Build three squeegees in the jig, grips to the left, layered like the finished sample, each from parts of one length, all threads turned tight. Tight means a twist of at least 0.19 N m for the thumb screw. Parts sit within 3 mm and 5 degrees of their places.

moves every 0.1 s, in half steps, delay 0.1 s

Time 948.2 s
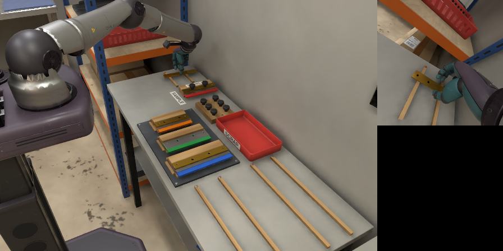C538 R490665574499600501463498593032t515523625i524570626m507570625r490540566l478539559e454573488

R501516497
R499516498
R498512497
R498506497
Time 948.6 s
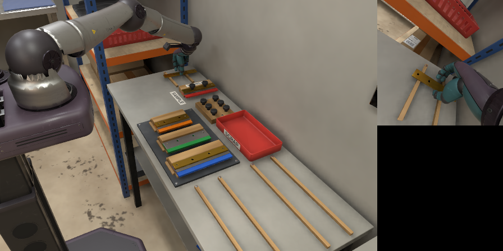C538 R491667574499600502463498593032t515523625i524570626m507570625r490540566l478539559e455576488

hold
hold
Rt500506500i500494500m500496500
hold
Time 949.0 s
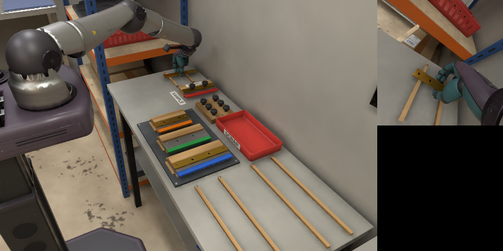C538 R490668574499600502463498593032t515523625i524570626m507570625r490540566l478539559e455576488

Rt500506500i500494500m500496501
Rt500505500i500494500m500496501
Rt500500499i500499500m500495500
Rm500494499
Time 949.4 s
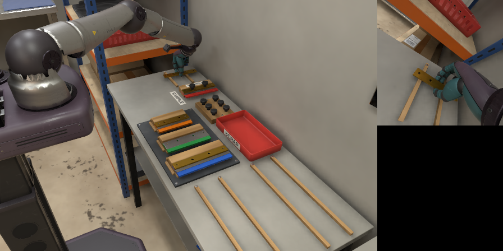C538 R490668574499600502463498593022t515528625i524565626m507566626r490540566l478539559e455576488

Rt500507499i499496499m500498499
Rt501514497i499493498m499497498r500500498l500501498
Rt501519495i499491497m499495497r500500497l501500497
Rl501501497
